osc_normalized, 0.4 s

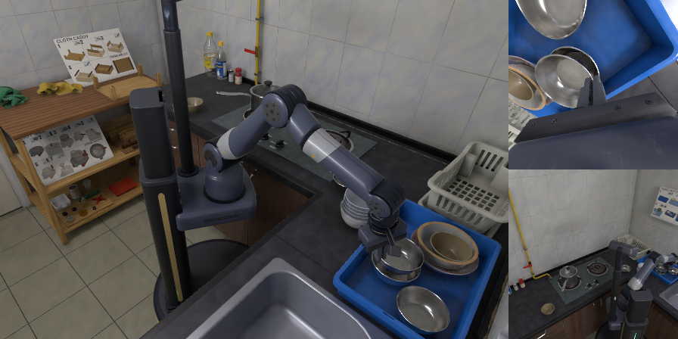R 392 -492 104, 22 1 -97, -97 -2 -23, 4. Base. Camera -116 -963 818, 23 77 -59, 96 -27 2

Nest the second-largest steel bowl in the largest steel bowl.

[-0.003, 0.001, -0.182, 0.000, 0.000, 0.000, 1.00, 0.000, 0.000, 0.000]
